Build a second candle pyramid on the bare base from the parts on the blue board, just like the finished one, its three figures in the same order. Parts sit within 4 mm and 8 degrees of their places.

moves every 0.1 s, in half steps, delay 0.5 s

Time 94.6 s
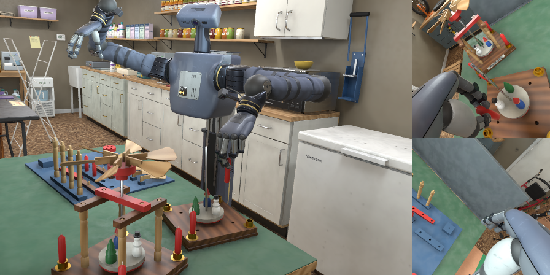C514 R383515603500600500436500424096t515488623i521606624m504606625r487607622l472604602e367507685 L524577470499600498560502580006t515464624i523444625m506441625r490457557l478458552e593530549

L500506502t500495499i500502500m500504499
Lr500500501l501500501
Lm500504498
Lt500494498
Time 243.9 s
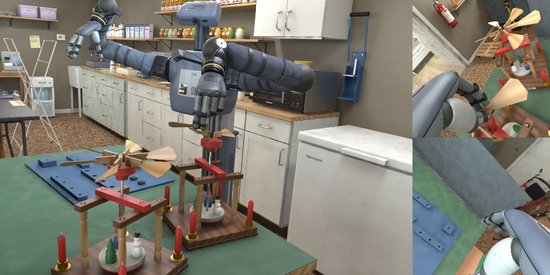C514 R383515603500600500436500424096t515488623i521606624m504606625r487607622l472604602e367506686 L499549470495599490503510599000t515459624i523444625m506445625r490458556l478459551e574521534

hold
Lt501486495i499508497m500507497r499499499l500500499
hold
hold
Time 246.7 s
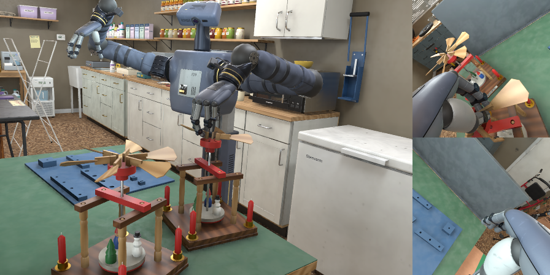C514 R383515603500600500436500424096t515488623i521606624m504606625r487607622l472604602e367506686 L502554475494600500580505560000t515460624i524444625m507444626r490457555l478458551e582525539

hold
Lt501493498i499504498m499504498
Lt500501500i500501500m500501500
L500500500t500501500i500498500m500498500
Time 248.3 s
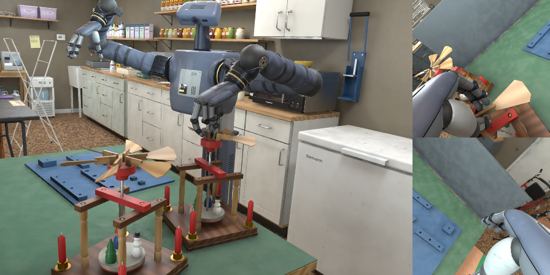C514 R383515603500600500436500424096t515488623i521606624m504606625r487607622l472604602e367506686 L503554475494600501589505545013t515467624i524439625m507439626r490460562l479461556e582524539

L454452552500524498500
L436468572500532498500t500502500i500498500m500497500e478484487
L423488586498538498500e476484487
L418508591498540500500t501502500i500498500
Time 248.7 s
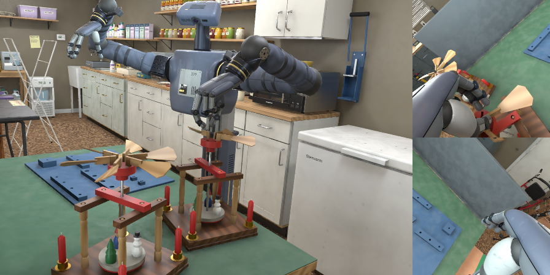C514 R383515603500600500436500424096t515488623i521606624m504606625r487607622l472604602e367506686 L503545476494600501590505544013t515467624i524439625m506440625r490460566l479461559e580523538

L420526590500540500500
L423540586502538498500m500499500
L426552581500536498500
L426562579500534500500
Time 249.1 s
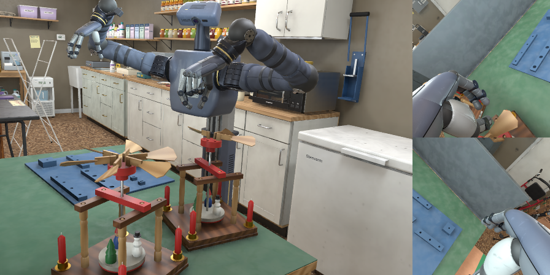C514 R383515603500600500436500424096t515488623i521606624m504606625r487607622l472604602e367506686 L490538491496600502597504522017t514469624i524437625m506437625r490460566l479461559e576520535

L429566577500534500500e459506481
L429566577498534500500
L428562579498532500500
L428562579500532500500
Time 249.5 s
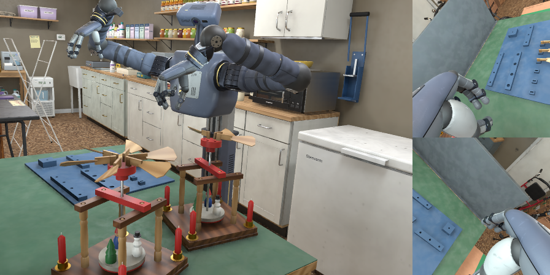C514 R383515603500600500436500424096t515488623i521606624m504606625r487607622l472604602e367506686 L473546510498600502600502493019t515470624i524436625m506436625r490460566l479461559e569521531

L428562579500534500500
L429564577498534500500e418520483
L429568575498532502500e413522488
L434576572500530502500e415532495
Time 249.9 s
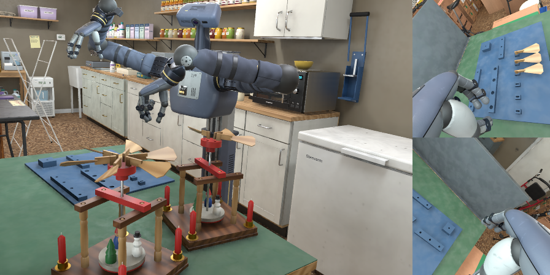C514 R383515603500600500436500424096t515488623i521606624m504606625r487607622l472604602e367506685 L457561528499600502595501468019t515470624i524436625m506436625r490460566l479461559e557523526

L439582569500530500500e414542500
L447584558498526500500e421544506
L458586544498518502500e437540509
L474576527500512502500
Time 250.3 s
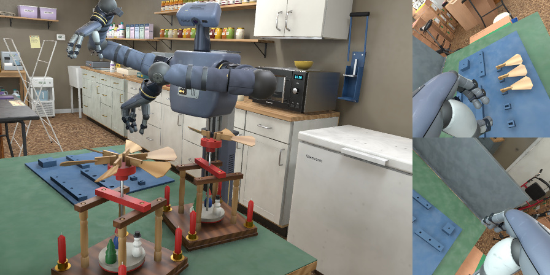C514 R383515603500600500436500424096t515488623i521606624m504606625r487607622l472604602e367506686 L441575545500600501583500444019t515470624i524436625m506436625r490460566l479461559e538527523

L491556512
L500534502
L502514500
hold
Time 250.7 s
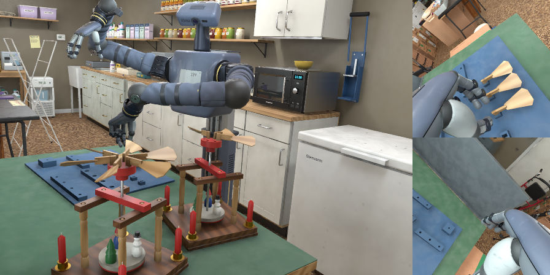C514 R383515603500600500436500424096t515488623i521606624m504606625r487607622l472604602e367506686 L429594558501600500571499429019t515470624i524436625m506436625r490460566l479461559e521536524

L500500500
hold
L500506500
L500518500
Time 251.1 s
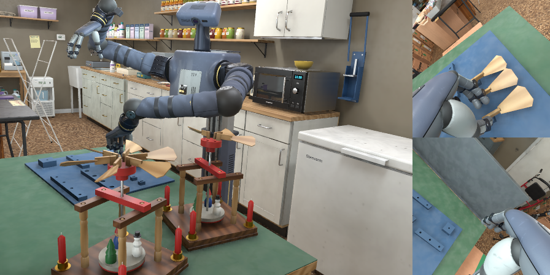C514 R383515603500600500436500424096t515488623i521606624m504606625r487607622l472604602e367506686 L428602560500600500569500428019t515470624i524436625m506436625r490460566l479461559e518541525

L500528500
L500528500
L500522500t500496500i500505500m500504500
hold
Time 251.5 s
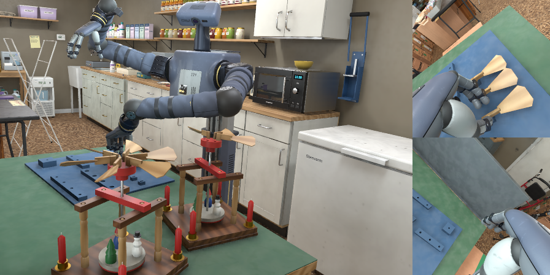C514 R383515603500600500436500424096t515488623i521606624m504606625r487607622l472604602e367506686 L428603560500600500569500428019t515470624i524436625m506436625r490460566l479461559e518542525

Li500505500m500504500
Lt500497500i500505500m500504500
Lt500497500i500505500m500504500
Li500505500m500504500
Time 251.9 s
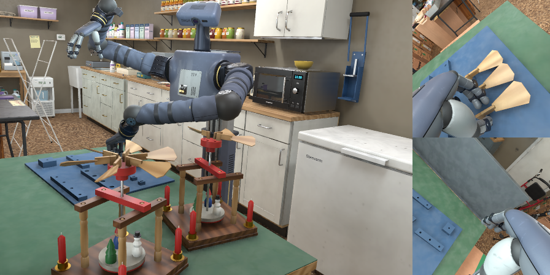C514 R383515603500600500436500424096t515488623i521606624m504606625r487607622l472604602e367506686 L428609560500600500569500428018t515470624i524437625m506436625r490460566l479461559e518545526

Lt499497500i499506500m500505500
Lt499497500m500504500
Lt500499500i499501499m500505500
Lt500498500i499503499m500501500
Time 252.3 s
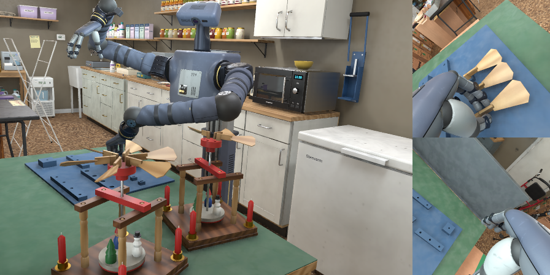C514 R383515603500600500436500424096t515488623i521606624m504606625r487607622l472604602e367506686 L428609560500600500569500428007t516465624i524444626m506442625r490460566l479461559e518545526

Lt501492498i499505498m500503498r500500499l500499499
Lt501487495i499508497m500504496r500500497l501500497
L500494498t502486495i498508497m500506497
L500482500t502486495i498509497m499507497r500500497l501499497
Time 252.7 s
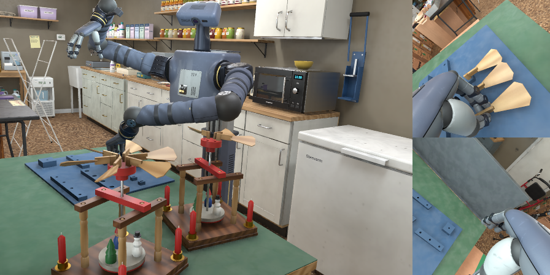C514 R383515603500600500436500424096t515488623i521606624m504606625r487607622l472604602e367506686 L428609560500600500569500428002t515464624i524447626m506446626r490460566l479461559e518545526

L502460498500498500500r500500497l501499497
L505440495500496500500e512466492
L518424481500486500500r500500497l500500498e531450488
L535410460502470500500
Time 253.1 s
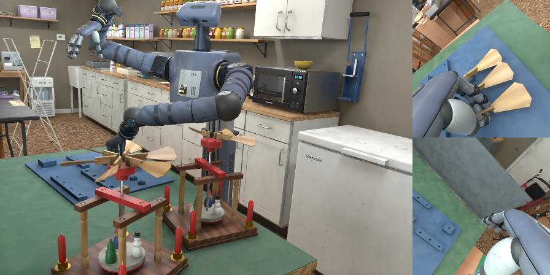C514 R383515603500600500436500424096t515488623i521606624m504606625r487607622l472604602e367506686 L428609560500600500569500428001t515462624i524448626m507446625r490460564l479461557e518545526

L549406443502458500500r500499497l500500498
L559412431502448500500
L563418423504442501500
L566424420504440501500r500499498l500499499e595456514
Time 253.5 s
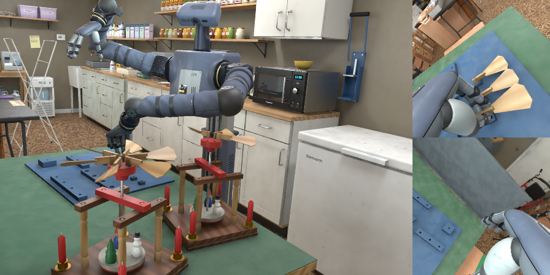C514 R383515603500600500436500424096t515488623i521606624m504606625r487607622l472604602e367506686 L429596558500600500573500432000t515463624i524449626m506446625r490460560l479460554e522537524

L568430418504438501500
L569434416504436501500
L569434414504434501500r499499499l500499499
L569434414502434500500
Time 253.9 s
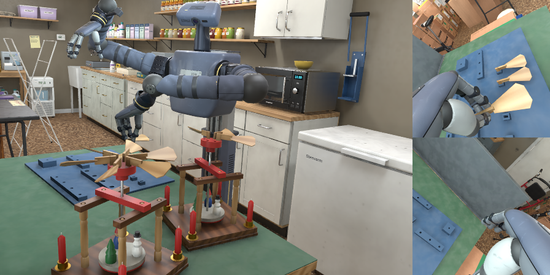C514 R383515603500600500436500423096t515488623i521606624m504606625r487607622l472604602e367506686 L441577543499600502593502464000t515463624i524449626m506446625r490459558l479460552e542527523

L569432416502436502500
L568428418502438502500
L570428419502438502500e533484519
L571432417500436502500e523484515
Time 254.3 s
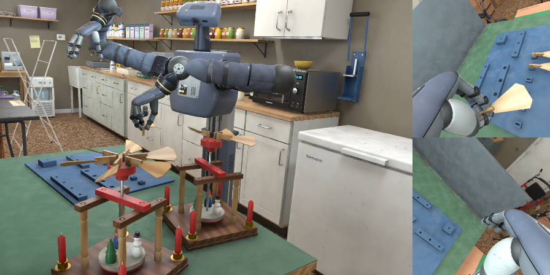C514 R383515603500600500436500424096t515488623i521606624m504606625r487607622l472604602e367506686 L456561524496600504599504513000t515463624i524449626m506446625r490458556l478459551e562521528

L571444413500432502500e516486512
L575456407500430502500
L575474403498428502500
L574496401498426500500
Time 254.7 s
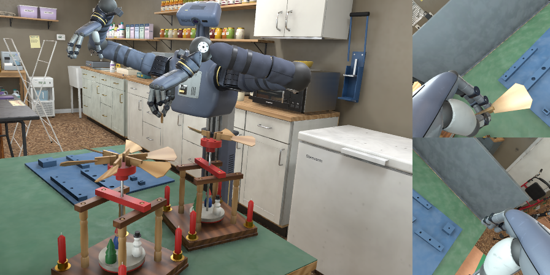C514 R383515603500600500436500424096t515488623i521606624m504606625r487607622l472604602e367506686 L472546506492600502582505558000t515463624i524449626m506446625r490458556l478458551e573519533

L563520413498434500500
L546542434498452500500
L527552457498470500500
L510550480500486500500
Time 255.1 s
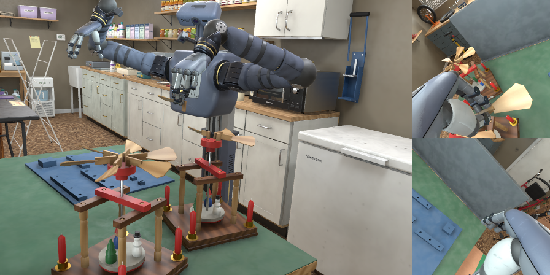C514 R383515603500600500436500424096t515488623i521606624m504606625r487607622l472604602e367506686 L488536485489599497540507591000t515463624i524449626m506446625r490458556l478458551e575517535

L501536494500496498500
L498518500
hold
L500500502
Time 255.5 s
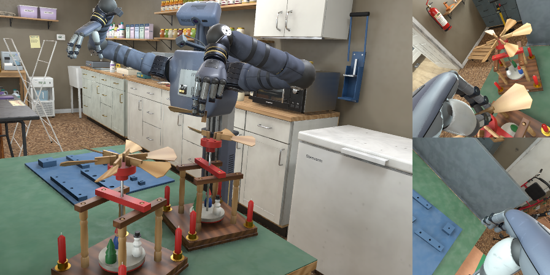C514 R383515603500600500436500424096t515488623i521606624m504606625r487607622l472604602e367506686 L499543470490599492503508600000t515463624i524449626m506446625r490458556l478458551e575519535

hold
L500500500498498500500
L500500500498494500500e496490499
L498502500498490498500
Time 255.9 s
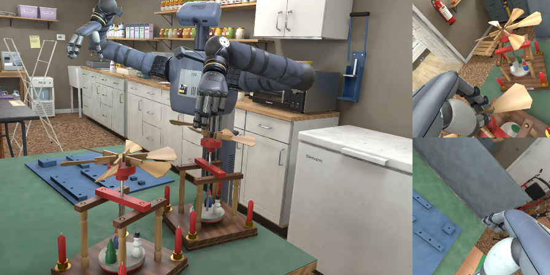C514 R383515603500600500436500424096t515488623i521606624m504606625r487607622l472604602e367506686 L499548469491599492502508600000t515463624i524449626m506446625r490458556l478458551e575520534

L498500500496490497500
L498500500496492497500
L498500502498490500500
L500504502498492500500
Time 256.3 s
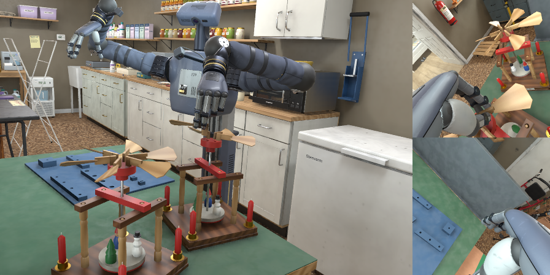C514 R383515603500600500436500424096t515488623i521606624m504606625r487607622l472604602e367506686 L499548469491599491499509600000t515463624i524449626m506446625r490458556l478458551e574519534

L500508500
L500512500
L500510500
L500508500
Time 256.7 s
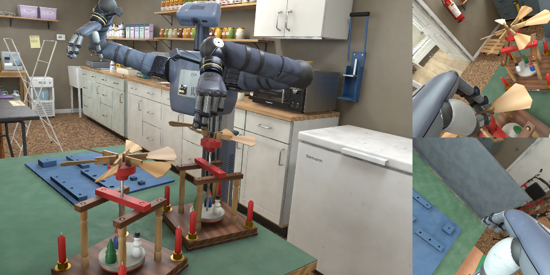C514 R383515603500600500436500424096t515488623i521606624m504606625r487607622l472604602e367506686 L499548469493599489492511599000t515463624i524449626m506446625r490458556l478458551e573518534

L500508498
hold
hold
hold
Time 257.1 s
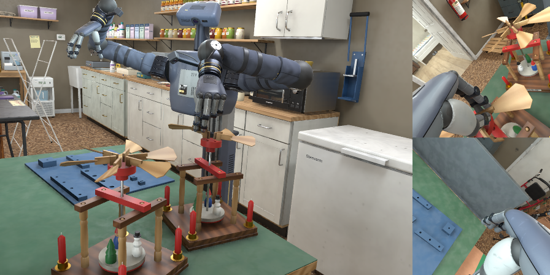C514 R383515603500600500436500424096t515488623i521606624m504606625r487607622l472604602e367506686 L499550469494599488491511599000t515463624i524449626m506446625r490458556l478458551e572519533

L500502500500498498500
L500506500500496498500
L498508500500496498500
L498508500
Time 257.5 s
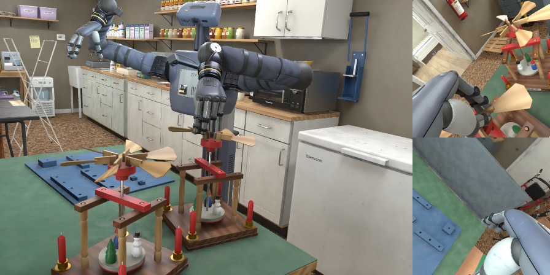C514 R383515603500600500436500424096t515488623i521606624m504606625r487607622l472604602e367506686 L499551469494599488491511599000t515463624i524449626m506446625r490458556l478458551e573519533

L500506500
L502506500
hold
L500502500
hold
